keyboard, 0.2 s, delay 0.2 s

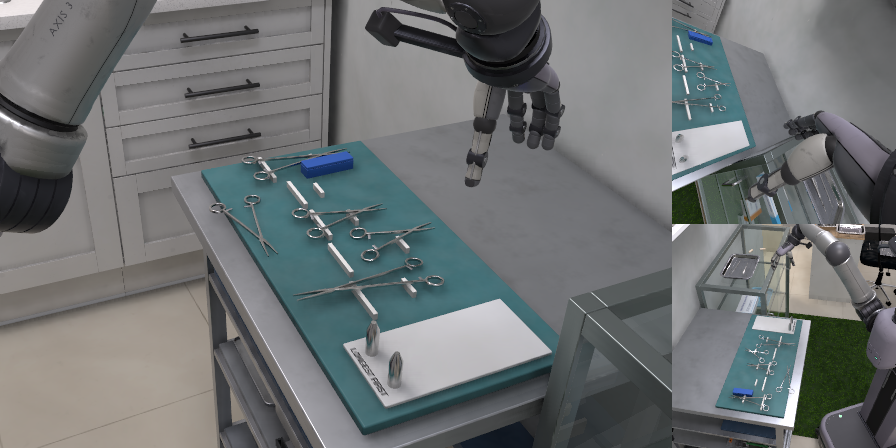R 156 332 622, -1 100 0, 60 0 80, 81, tips 13 -10 103, 18 89 104, 3 90 105, -11 90 102. Base. Camera 664, 2 55 83, 100 -3 0

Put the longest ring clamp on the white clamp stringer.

> s1 B 1 -3 0.2
